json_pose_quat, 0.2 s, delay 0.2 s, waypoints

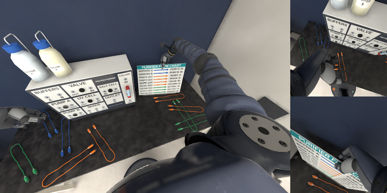R 681 -492 277, -17 31 -94, 93 -25 -26, 1, tips 15 39 124, 20 55 126, 4 54 126, -12 52 121, -27 52 108. L 457 236 401, -19 -64 -74, -77 -38 52, 21, tips 17 -21 107, 17 -71 108, 6 -43 74, -10 -40 66, -21 -39 60. Base. Head -28 51. Camera 117 -35 763, 55 -29 -78, -46 -89 0
{"right": {"position": [0.681, -0.492, 0.277], "rotation": [0.177, -0.791, -0.585, -0.021], "gripper": 0.001, "thumb": [0.015, 0.039, 0.124], "index": [0.020, 0.055, 0.126], "middle": [0.004, 0.054, 0.126], "ring": [-0.012, 0.052, 0.121], "little": [-0.027, 0.052, 0.108]}, "left": {"position": [0.457, 0.236, 0.401], "rotation": [0.351, 0.826, -0.435, 0.069], "gripper": 0.021, "thumb": [0.017, -0.021, 0.107], "index": [0.017, -0.071, 0.108], "middle": [0.006, -0.043, 0.074], "ring": [-0.010, -0.040, 0.066], "little": [-0.021, -0.039, 0.060]}, "base": [0.000, 0.000, 0.000], "head": [-0.481, 0.897]}

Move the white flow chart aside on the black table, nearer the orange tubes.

{"right": {"position": [0.680, -0.491, 0.274], "rotation": [0.177, -0.791, -0.585, -0.019], "gripper": 0.021, "thumb": [0.015, 0.027, 0.124], "index": [0.020, 0.070, 0.125], "middle": [0.004, 0.069, 0.125], "ring": [-0.012, 0.065, 0.121], "little": [-0.028, 0.068, 0.109]}, "left": {"position": [0.458, 0.236, 0.401], "thumb": [0.017, -0.022, 0.106], "index": [0.017, -0.072, 0.108]}, "head": [-0.479, 0.898]}
